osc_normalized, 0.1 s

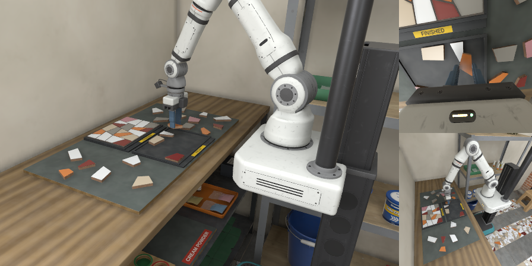R 513 -67 74, 0 0 -100, -4 -100 0, 31. Base. Camera -115 985 573, 41 -82 -40, -89 -46 4

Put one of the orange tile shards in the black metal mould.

[-0.117, 0.046, -0.025, 0.002, 0.004, 0.174, 0.55, 0.000, 0.000, 0.000]
